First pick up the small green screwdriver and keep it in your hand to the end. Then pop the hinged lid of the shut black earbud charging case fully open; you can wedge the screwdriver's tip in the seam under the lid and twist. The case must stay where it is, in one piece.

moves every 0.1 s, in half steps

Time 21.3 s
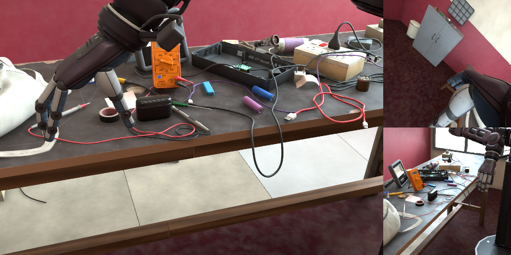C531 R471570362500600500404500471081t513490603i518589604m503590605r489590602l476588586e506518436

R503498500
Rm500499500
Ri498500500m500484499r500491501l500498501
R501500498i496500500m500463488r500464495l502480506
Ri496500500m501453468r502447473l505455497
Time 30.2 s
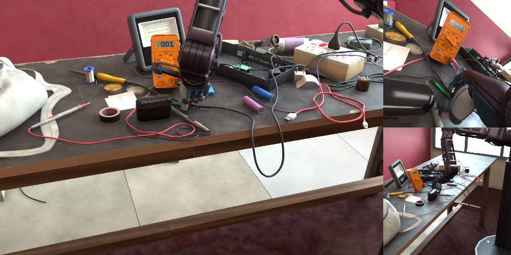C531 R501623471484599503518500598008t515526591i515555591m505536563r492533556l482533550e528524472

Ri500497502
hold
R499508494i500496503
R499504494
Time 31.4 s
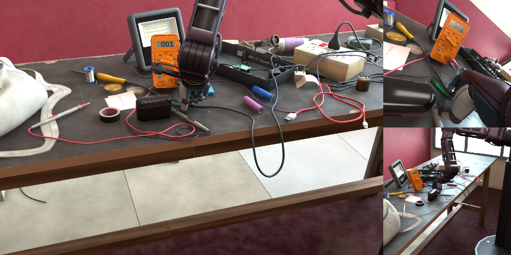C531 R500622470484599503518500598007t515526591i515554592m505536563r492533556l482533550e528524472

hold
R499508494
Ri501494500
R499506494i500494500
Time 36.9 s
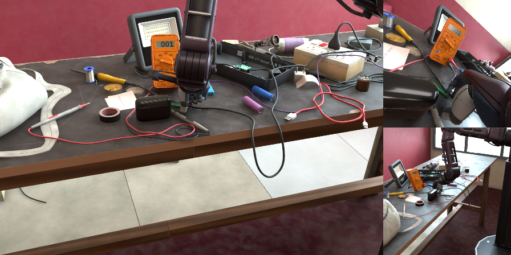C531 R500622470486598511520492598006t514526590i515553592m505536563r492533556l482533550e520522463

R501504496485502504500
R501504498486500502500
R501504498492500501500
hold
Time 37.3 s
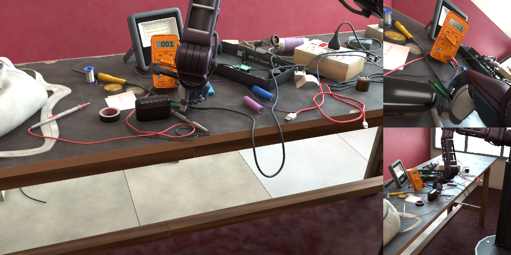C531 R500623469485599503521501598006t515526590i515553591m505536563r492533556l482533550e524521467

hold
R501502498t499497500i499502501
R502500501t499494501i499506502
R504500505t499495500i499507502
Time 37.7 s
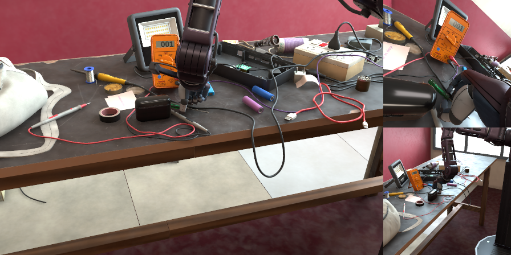C531 R500622470484599502521501598011t514522591i515555591m505536563r492533556l482533550e524521467

R504500505t500494500i499510502
R504500505i499509502
R504500508t500498500i499508501
R504496505507500497500i499507501
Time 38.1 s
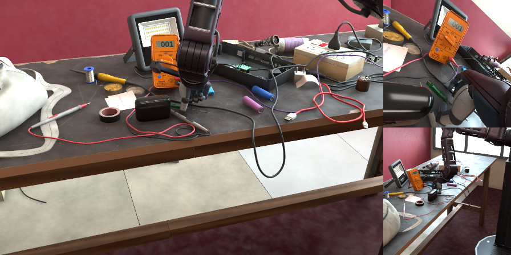C531 R501622471485599503521501598019t514518590i514562592m505536563r492533556l482533550e525521468

R502492501512500497500t500502500i499502501
R499492494511500498500t500505499i501493498m500500499r500500499l501500499
R499496492t500504500i500495499m500500499l501500500
R499498492i501495500m500501500
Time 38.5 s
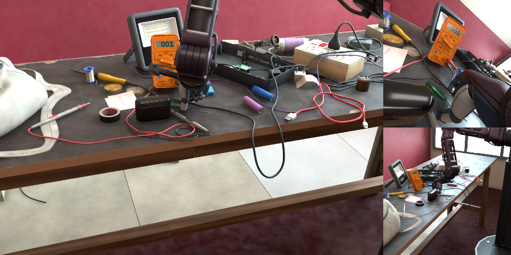C531 R501621471486599509521494598013t514522590i514559591m505536562r492533555l482533550e522520465

R500498493i500496501m500500501
R500498493i500495500
R497500493t501501500i501496500
R499504494497500500500t500503500
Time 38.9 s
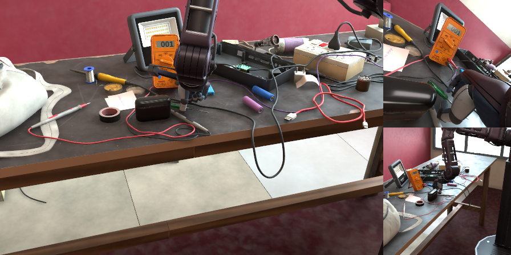C531 R500621469486599509521495598010t514523590i515554592m505536563r492533555l482533550e521521465

R500506497492500501500t500501500
R501508498490500503500t501505498i501494497m500500498r500501499l500500499
R501508498490500503500t501510495i502488494m500500497r500500497l500500498
R501504498t501513494i502487493
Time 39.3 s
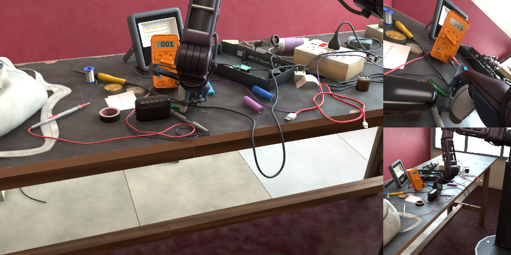C531 R500623469484599502521501598003t515528589i516549589m505536561r492534554l482533549e523521467

Rt500499501i499504502m500500501r500500501l500500501
Rt500498502r500500502
Rt500497502i499505503
Ri499504502m500500501r500500501
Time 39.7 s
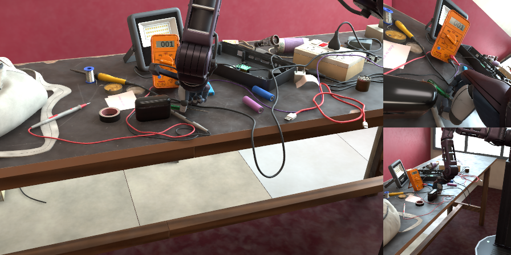C531 R500623469484599502521502598006t514526591i515553592m505536562r492533555l482533550e524521467

Rt500499500
R500500500
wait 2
R497500500i499500500
R493498503i499500500
Rt501501500i500499500
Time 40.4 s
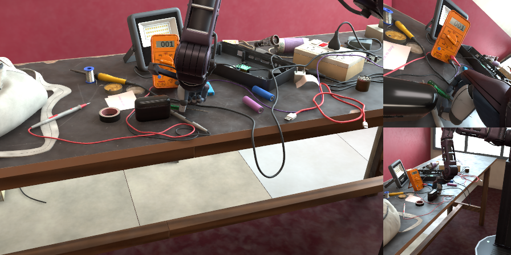C531 R499623469485599502521502598008t514525590i514554592m505536562r492534555l482533550e524521467

R497502500
Ri500499499
Rt500503500i501494499
hold
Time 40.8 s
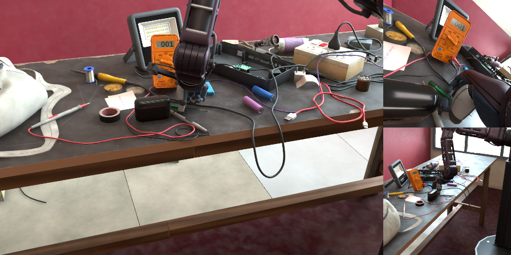C531 R499623470484599502521502598005t515527590i515553592m505536562r492534555l482533550e524521467

hold
Rt500502499i501496498
Rt501511494i502488493m500500498r500501498l500500498
Rt502518488i504482487m500500497r500500497
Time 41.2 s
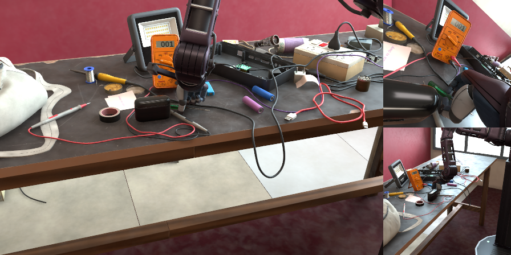C531 R499623470484599502521501598002t515529590i515550591m505536562r492534555l482533550e523521467

Rt503520487i505480486l501500498
Rm500500497r500500498l501501498
Rt503518489r500500498
Rm500500497r500500498l500500498
Rt503519489r500500498l500500498
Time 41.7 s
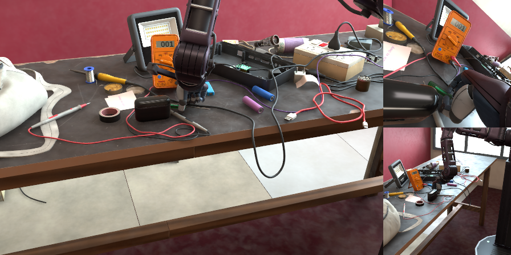C531 R499623470484599502521501598000t515531589i515549591m505536557r492534551l482534547e523521467

R501496498
R501488498m500500497r500500498l500500498
R501482498
R501476498
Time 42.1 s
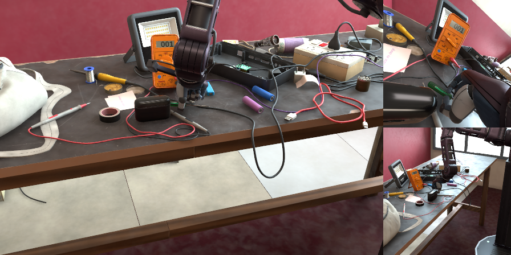C531 R499621470484599502521502598000t515531589i515549591m505537554r492534549l482534544e525520468

R501468498t503519488i505480486m500501499r500501499l500501499
R501458498
R501454498
R501452498
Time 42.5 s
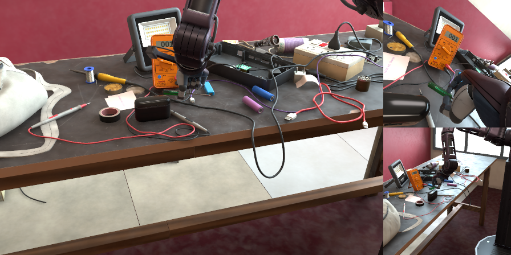C531 R499613470484599502521502598000t514531589i515549591m505537553r492535548l482535543e528514469

R501464498r500501499l500501499
R501482498
hold
hold
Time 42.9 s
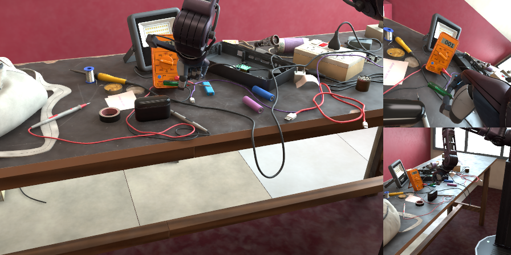C531 R499608470484599502521502598000t514531589i515549591m505537553r492535547l482536543e530510470

hold
hold
hold
R500498497
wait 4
R502498501
R502494504500498500500
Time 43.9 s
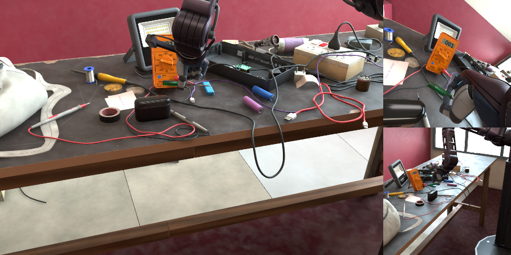C531 R499608470485599502521502598000t514531589i515549591m505537553r492535547l482536543e530510470

R501492506500494500500
R502488511500492500500
R504486515500492500500e519492511
R506484516500490500500e525494516
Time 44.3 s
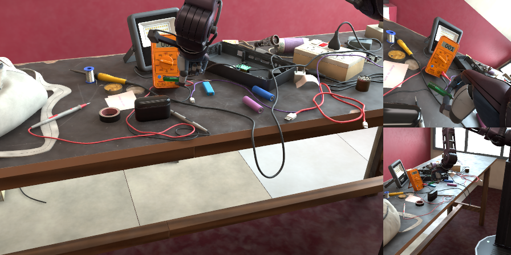C531 R499606472485599501516502599000t514531589i515549591m505537553r492535547l482536543e533508471

R506486516501488498500e529494518
R507486517501486498500e534498522
R510488517502482501500e540502526
R512490514502480501500e543506529
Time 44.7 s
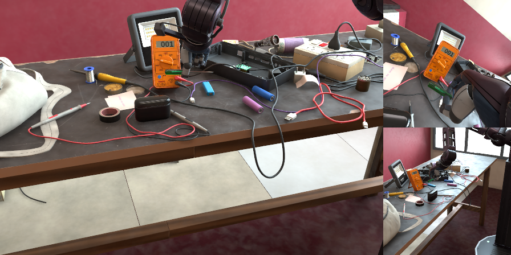C531 R501603476485599499505502600000t514531589i515549591m505537553r492535547l482536543e541507476

R512494511500480500500e543512529
R513498507501478498500e545512527
R513502502501474498500e543518526
R512504497501472498500e543522526
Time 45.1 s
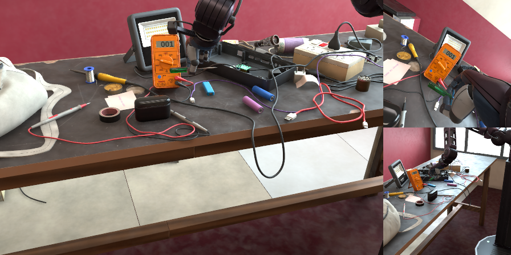C531 R503603478486599497488501599000t514531589i515549591m505537553r492535547l482536543e550510482

R510508490500470500500e541528525
R507514483502466501500e540532524
R506516477502462501500e533534519
R502516470500458500500e534536517
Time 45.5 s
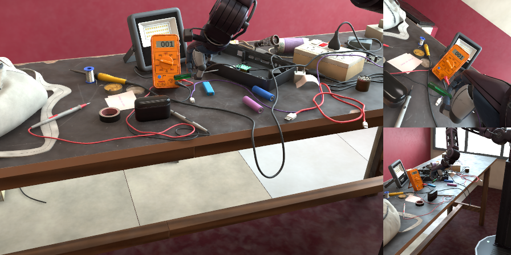C531 R505605475487599494463501593000t514531589i515549591m505537553r492535547l482536543e558516487

R498516462501456498500e528536515
R494518456501454498500e522536514
R491516454500452500500e522538511
R486514448500450500500e517536510
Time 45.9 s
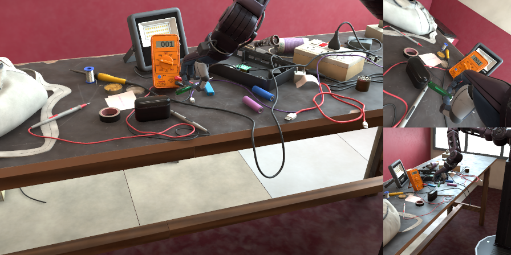C531 R504609466490599490434501575000t514531589i515549591m505537553r492535547l482536543e564525489

R484510447500450500500e511536505
R481506444500448500500e506530505
R480502446500450500500e503530502
R480500446500452500500e500530503
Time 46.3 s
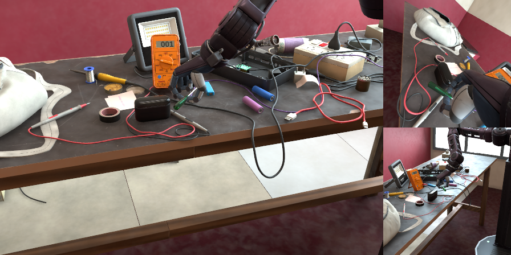C531 R500611455495599488411501545000t514531589i515549591m505537553r492535547l482536543e565532490

R479498448500452500500e497528500
R477494449500454500500
R480492453500458500500
R479490458500462500500
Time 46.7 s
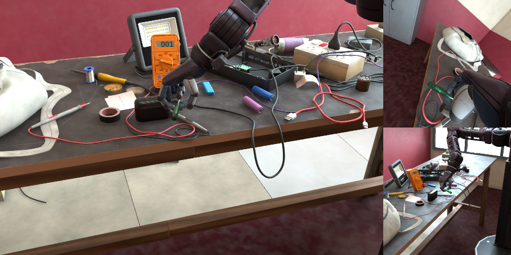C531 R496610444499599488401501513000t514531589i515549591m505537553r492535547l482536543e562535490

R481488462500464500500
R483488466500468500500
R485488469499472502500
R487488473499476502500
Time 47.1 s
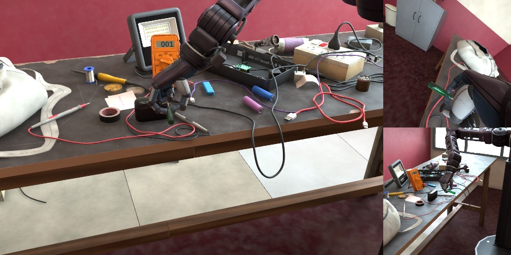C531 R492608437502599488401501489000t514531589i515549591m505537553r492535547l482536543e558536489

R489490477500480500500
R490492483500484500500
R494494488500488500500
R497496493500492500500
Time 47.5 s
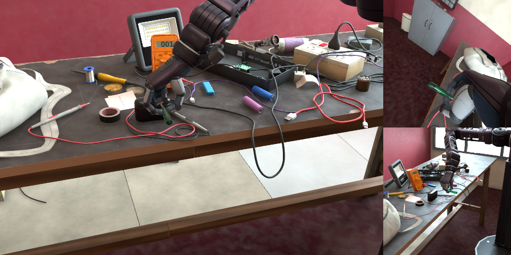C531 R490606434503599488403500476000t514531589i515549591m505537553r492535547l482536543e556537488

hold
R500498497
hold
hold
hold
hold
R501500498
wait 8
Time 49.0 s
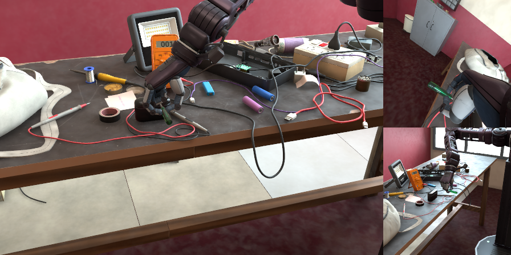C531 R490606433504599488403500475000t514531589i515549591m505537553r492535547l482536543e556537488

R499518504500502500500
R499536509
R497544510500502500500
R496542512
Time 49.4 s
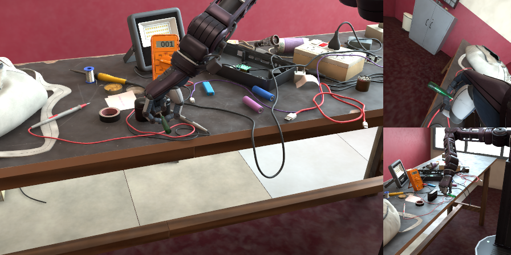C531 R490613435504599488403501476000t514531589i515549591m505537553r492535547l482536543e554538488

R494534515500502500500
R494524518
R497512515
R499504509
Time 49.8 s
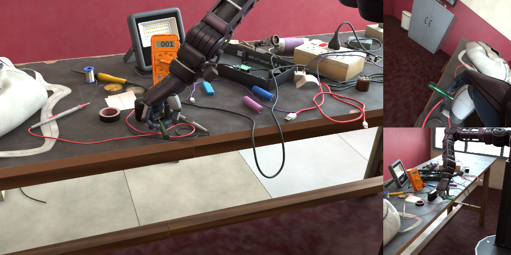C531 R488618439504599487403501477000t514531589i515549591m505537553r492535547l482536543e553539487

hold
R499500502
R498498503
hold
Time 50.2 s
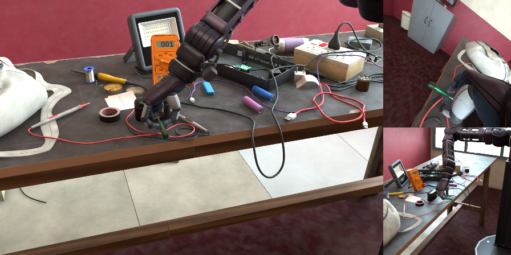C531 R488617440504599487403501477000t514531589i515549591m505537553r492535547l482536543e553539487

R500494503
R500488500
R501486498
R501488498
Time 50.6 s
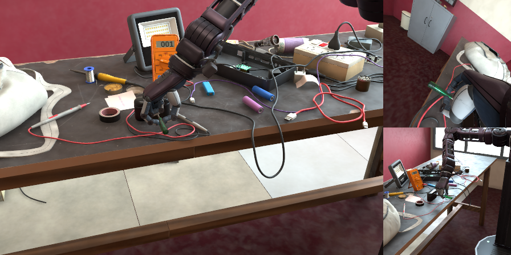C531 R488615440504599488403501477000t514531589i515549591m505537553r492535547l482536543e554538488

hold
R500496497
hold
hold
R496366544527484534500
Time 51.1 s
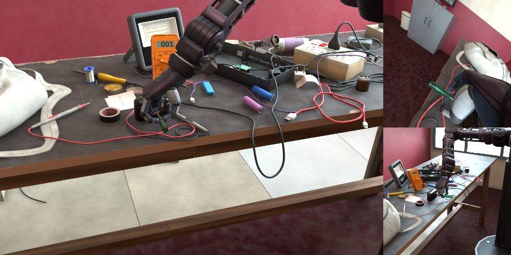C531 R488615440504599487403501477000t514531589i515549591m505537553r492535547l482536543e554538488

R492258583549470565500e647428525
R507316562538478550500e611450511
R505428524e542482500
hold
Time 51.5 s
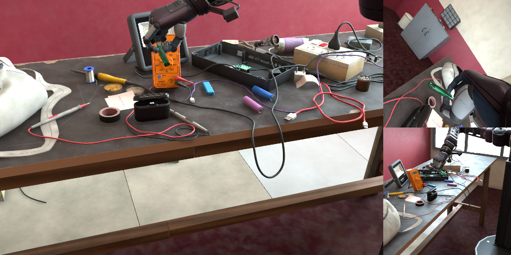C531 R487580453472596509411478461000t514531589i515549591m505537553r492535547l482536543e575528491

hold
hold
hold
hold
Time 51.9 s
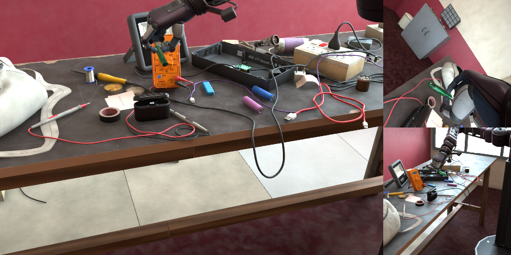C531 R486581453473596509411478461000t514531589i515549591m505537553r492535547l482536543e575528491

R501500498
hold
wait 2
R503524475494504491500
R506552455487508483500
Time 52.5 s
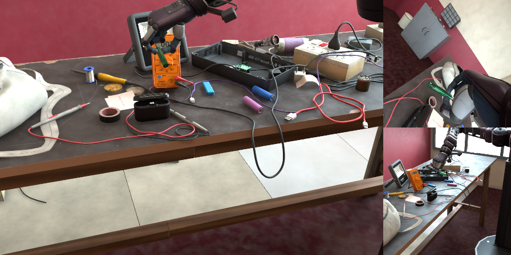C531 R487583451475597508410480462000t514531589i515549591m505537553r492535547l482536543e574528491

R505564449485510479500
R504566454485512479500
R504566461485512479500
R503566468484510478500
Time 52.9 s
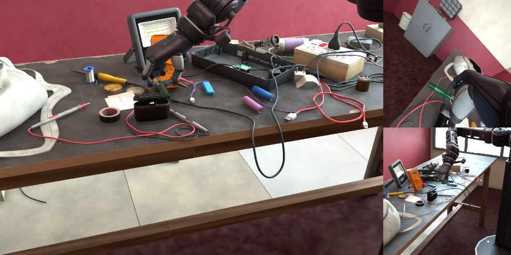C531 R488597441490599498405490472000t514531589i515549591m505537553r492535547l482536543e563533490

R502566474484510478500
R498564482485510479500
R496550495491508489500
R495534506
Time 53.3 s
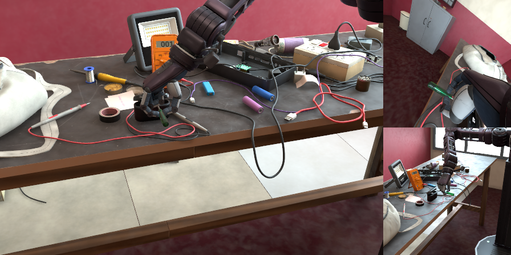C531 R488610438503599488402501479000t514531589i515549591m505537553r492535547l482536543e555537488

R496516516500500500500
R495502521
R495494521
R496490519
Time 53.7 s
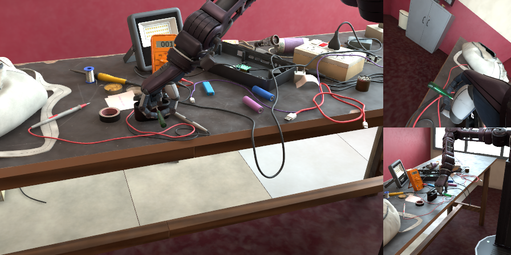C531 R487612442504599488402501479000t514531589i515549591m505537553r492535547l482536543e556537488

R496486516
R494486518
R495492521
R494496523
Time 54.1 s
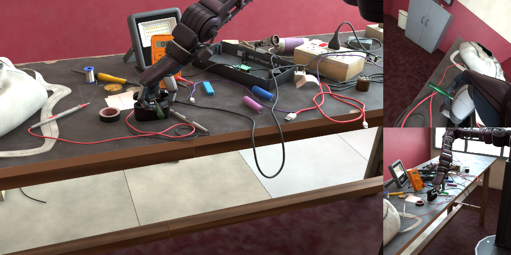C531 R486610446503599488402501479000t514531589i515549591m505537553r492535547l482536543e558535489

R493500520
R494500518
R496500512
R499500509
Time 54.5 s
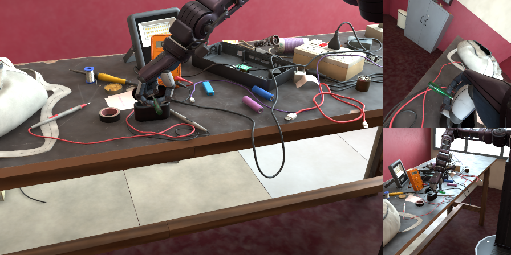C531 R485610451503599488402501479000t514531589i515549591m505537553r492535547l482536543e558535489

hold
hold
hold
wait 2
R500502497
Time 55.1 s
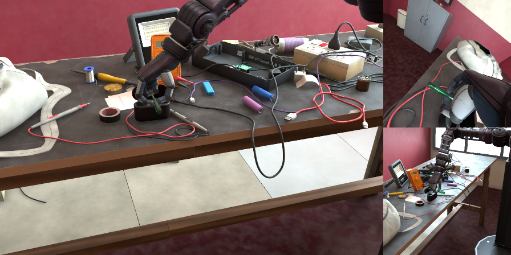C531 R485610451503599488402501479000t514531589i515549591m505537553r492535547l482536543e558535489

hold
hold
hold
R500498500
R499498502
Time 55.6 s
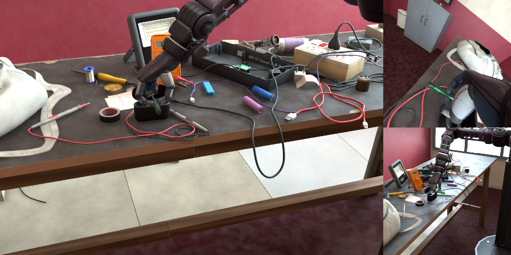C531 R484610451503599488402501479000t514531589i515549591m505537553r492535547l482536543e558535489

hold
hold
hold
R505498486
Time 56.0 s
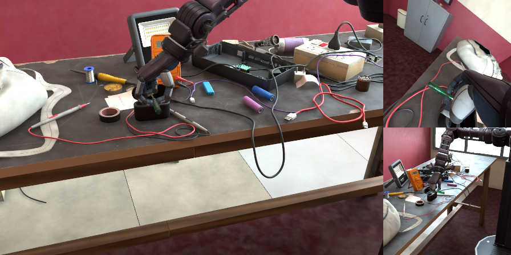C531 R484610452503599488402501479000t514531589i515549591m505537553r492535547l482536543e558535489

R507496473
R508494469
R509492467t504519489i505480485r499501500
R514478453
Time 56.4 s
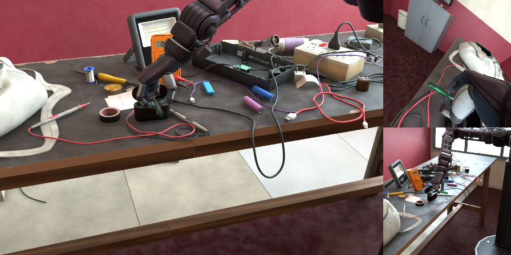C531 R486609446503599488402501479000t514531589i515549591m505537553r492536547l482536543e558535489

R516460440
R517442436
R517440443
R510460465
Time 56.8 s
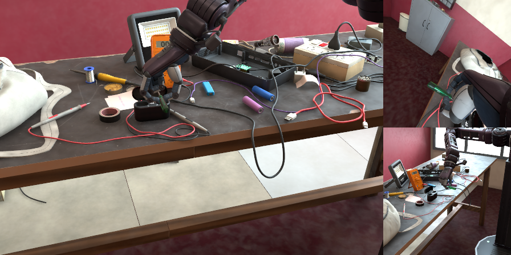C531 R489598434503599488402500479000t514531589i515549591m505537553r491536547l481536543e557535489

hold
R500498497
hold
hold
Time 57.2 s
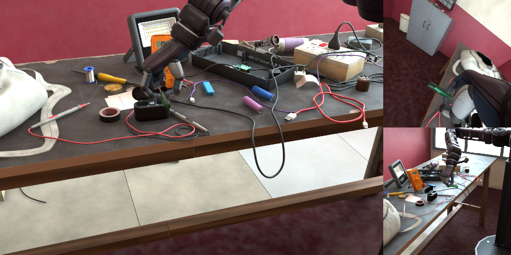C531 R490597433503599488402501479000t514531589i515549591m505537553r491536547l481536543e557535489

hold
hold
hold
hold
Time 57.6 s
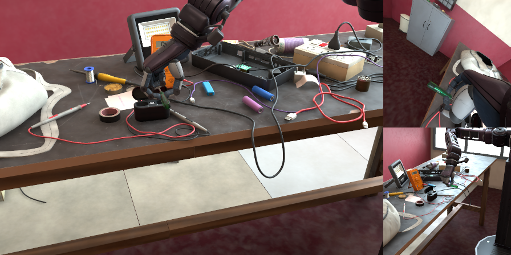C531 R490597432503599488402501479000t514531589i515549591m505537553r491536547l481536543e557535489

hold
hold
hold
hold
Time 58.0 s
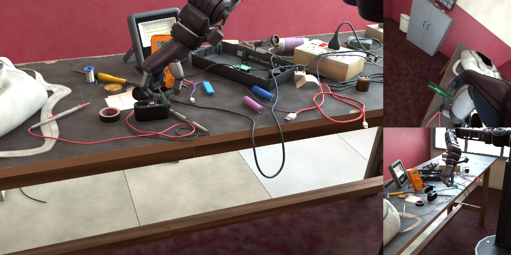C531 R490597432503599488402501479000t514531589i515549591m505537553r491536547l481536543e557535489

done
